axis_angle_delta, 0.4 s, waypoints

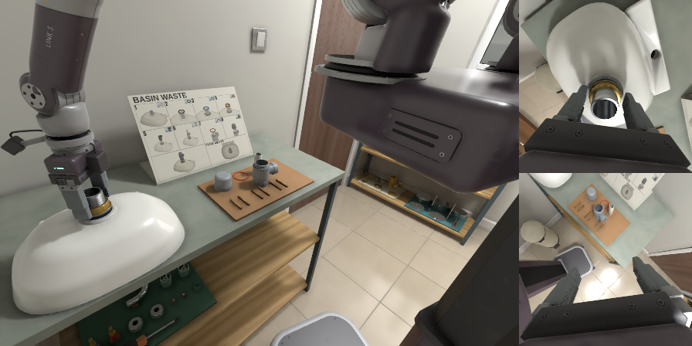R 318 -138 419, 26 35 -90, 94 -31 15, 94. L 315 592 135, 0 1 -100, 94 -35 0, 65. Camera -181 443 458, 78 -37 -50, -39 -92 6

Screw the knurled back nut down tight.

right position: 0.0 0.0 0.0
left position: 0.0 -0.2 0.0; rotation: -0.01 -0.01 1.00 31.5
